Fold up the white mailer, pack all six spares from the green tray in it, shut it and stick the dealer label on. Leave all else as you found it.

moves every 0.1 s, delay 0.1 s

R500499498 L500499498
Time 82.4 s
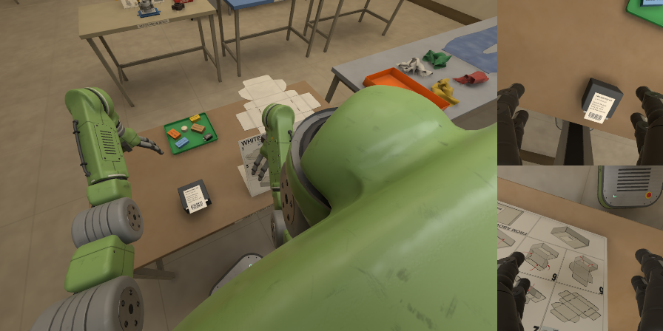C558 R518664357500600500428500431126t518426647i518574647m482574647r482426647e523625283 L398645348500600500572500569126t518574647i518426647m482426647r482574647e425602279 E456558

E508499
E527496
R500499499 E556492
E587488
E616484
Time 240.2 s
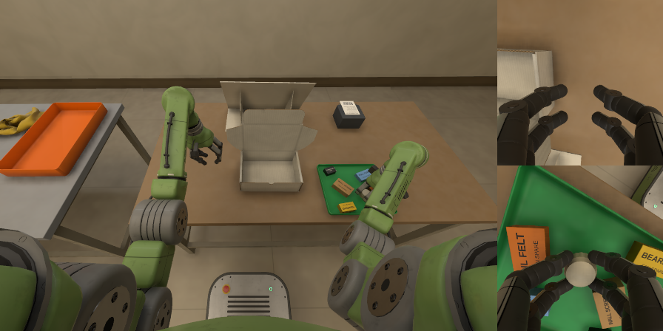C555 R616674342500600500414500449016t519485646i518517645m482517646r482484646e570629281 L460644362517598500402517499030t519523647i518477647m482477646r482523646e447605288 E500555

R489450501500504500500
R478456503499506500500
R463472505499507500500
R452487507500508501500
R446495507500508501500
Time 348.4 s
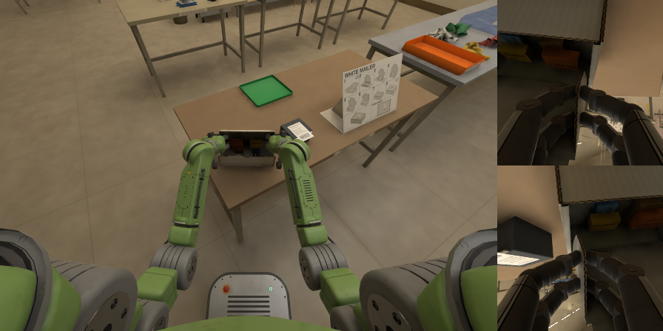C555 R523653394487559579401487493000t519497645i518508646m482507646r482495645e542635270 L466653394513559579401513506000t518504645i518492646m482493646r482505645e450636270 E500555

L500498499
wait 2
Lt500486492i500524487m500524486r500478488
Lt500499500i500501500m500501500r500499500
Lt500501500i500499500m500499500r500501500
Lt500501500i500499500m500499500r500501500
Rt499529481i500457466m500458465 Lt500501499i500499499m500499499r500501499
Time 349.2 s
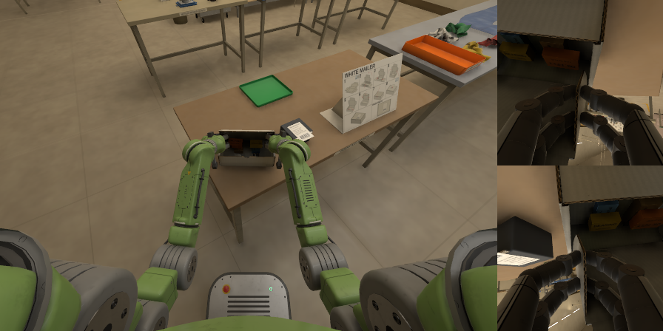C555 R523653394487559579401487493000t519497645i518508646m482507646r482495645e542635270 L466653394513559580401513506000t518507646i518490647m482491647r482507646e450636270 E500555

Lt500502499i500498499m500498499r500502499
Lt500506500i500495500m500494500r500506500
Lt500507500m500495500r500507500
Lt500507501r500506501
Lr500503501
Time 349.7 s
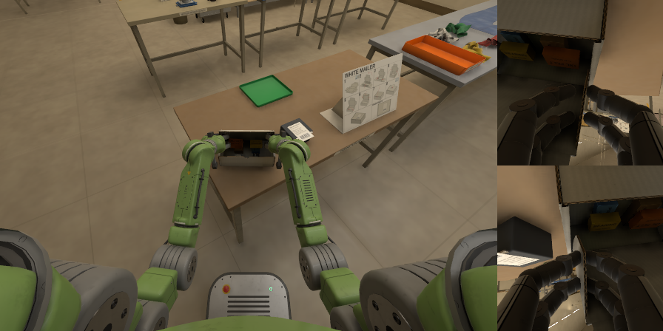C555 R523653394487560579401487493000t518497646i518508646m482507646r482495645e543635270 L466653394513559580401513506013t519515646i518486646m482486646r482513646e450636270 E500555

L499496494t500501501
L497490486500502499500t500499500
R500500499501500501500 L490489483500504496500t500504500i500493500m500493500r500506500
L480492488500506494500
Rr500539471 L473496494500509492500
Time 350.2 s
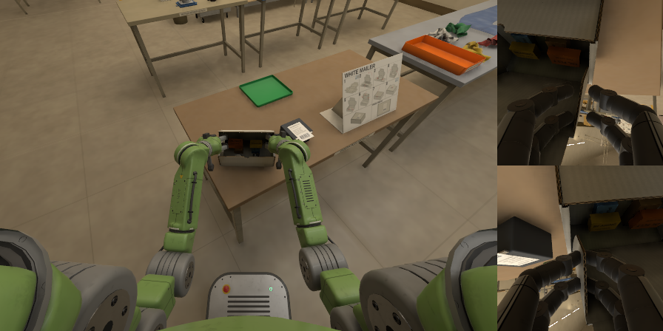C555 R523653394486559580401487493000t518496646i518508646m482507646r482495645e542635270 L463649389518558579402517510019t519518646i518483647m482483646r482517647e448637266 E500555

R500500500500500500500 L470498498500510491500
L472497501499509491500t500505500i500495500m500499499r500505500
L477496503497507492500t500510500i500490500m500493499r500510500
L484496504495505494500t500515500i500485500m500486500r500515500
Rt500528481i500456465m500457464r500538472 L491496504492502495500t500517500i500482500m500483500r500518500
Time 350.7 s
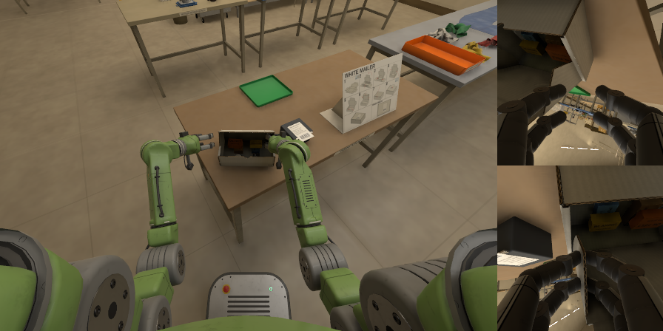C555 R523653394487559579401487493000t518497646i518508646m482508646r482496645e543635270 L450648389539556573409532524038t519528647i518473647m482473646r482527647e443636270 E500555

L495496503490500496500t500516500i500483500m500483500r500517500
L496496503489500497500
L497496503489501497500
L497495504489500497500
L497496504489500497500
